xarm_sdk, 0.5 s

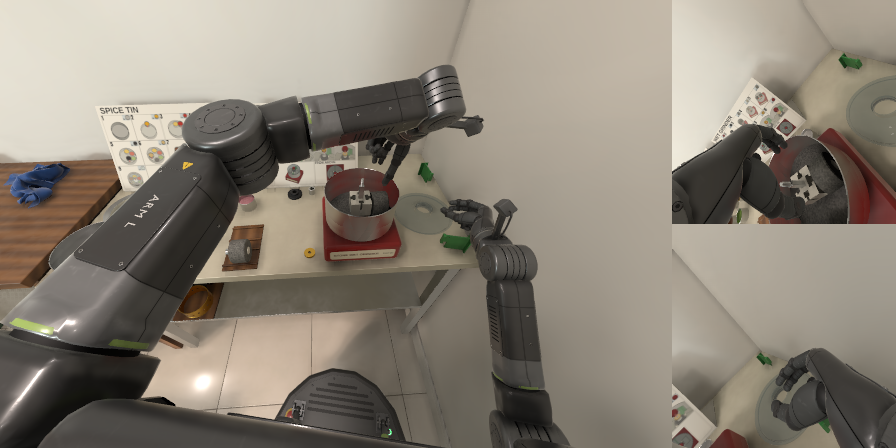R 555 -246 146, 72 58 -38, 62 -79 -4, 19, tips 15 30 124, 23 64 125, 6 64 125, -10 40 66, -21 39 59. L 564 -48 250, -5 24 -97, -98 -19 1, 72, tips 16 -3 124, 24 -90 125, 6 -90 125, -10 -40 67, -21 -39 60. Base. Head 7 47. Camera 86 8 577, 66 8 -75, 12 -99 -1
right.set_servo_cartesian([554.7, -246.3, 145.5, -174.2, -67.3, 32.8])
right.set_gripper_position(172)
right.move_thumb(15.2, 29.7, 124.1)
right.move_index(23.5, 64.3, 124.9)
right.move_middle(6.1, 64.1, 125.2)
right.move_ring(-9.8, 40.3, 65.9)
right.move_little(-21.3, 39.1, 59.3)
left.set_servo_cartesian([563.7, -47.8, 250.3, 179.7, 14.4, -79.4])
left.set_gripper_position(642)
left.move_thumb(15.5, -2.9, 124.2)
left.move_index(23.5, -90.5, 125.4)
left.move_middle(6.4, -90.3, 125.4)
left.move_ring(-9.8, -39.9, 66.5)
left.move_little(-21.1, -38.7, 59.8)
base.move(0.0, 0.0, 0.0)
head.move(6.9, 46.9)

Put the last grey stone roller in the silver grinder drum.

right.set_servo_cartesian([554.6, -246.3, 145.7, -174.2, -67.3, 32.8])
right.set_gripper_position(176)
right.move_thumb(15.3, 29.4, 124.2)
right.move_index(23.1, 63.6, 124.3)
right.move_middle(6.1, 64.2, 125.3)
right.move_ring(-9.9, 40.4, 66.0)
right.move_little(-21.1, 39.1, 59.4)
left.set_servo_cartesian([549.9, -10.0, 250.3, 178.5, 13.9, -93.3])
left.set_gripper_position(661)
left.move_thumb(14.5, -1.9, 124.2)
left.move_index(23.6, -90.8, 125.5)
left.move_middle(6.4, -92.3, 125.4)
left.move_ring(-9.9, -39.8, 66.5)
left.move_little(-21.3, -39.2, 59.4)
base.move(-0.1, 0.0, 0.0)
